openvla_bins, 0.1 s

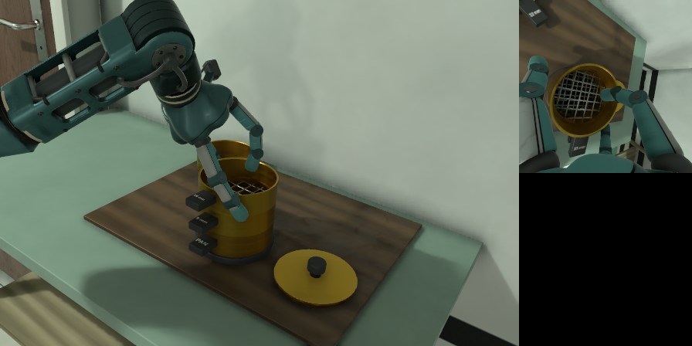R -12 -10 683, 60 62 50, 59 8 -80, 105, tips 0 -96 148, 0 0 145, -75 43 152. Base. Camera 442, 7 -89 -46

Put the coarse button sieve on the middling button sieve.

128 119 126 128 126 127 181 128 128 128 128 128 128 128 128 128 128 128 128
